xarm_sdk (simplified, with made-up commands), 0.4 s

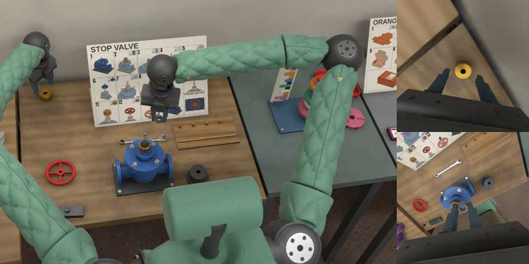R 598 -27 1068, 0 0 -100, -38 -93 0, 23. L 1005 291 841, 1 0 -100, 59 -80 0, 62. Base. Camera -459 309 2437, 56 -25 -79, -29 -95 10
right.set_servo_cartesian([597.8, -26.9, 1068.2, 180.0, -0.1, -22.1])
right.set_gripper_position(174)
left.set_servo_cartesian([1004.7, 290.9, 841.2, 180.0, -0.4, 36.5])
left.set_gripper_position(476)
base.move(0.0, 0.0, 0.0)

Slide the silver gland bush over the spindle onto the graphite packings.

right.set_servo_cartesian([579.3, 20.3, 1091.3, 179.9, 0.0, -22.1])
right.set_gripper_position(1)
left.set_servo_cartesian([1004.6, 291.2, 841.4, 179.9, -0.4, 36.5])
base.move(0.1, 0.0, 0.0)
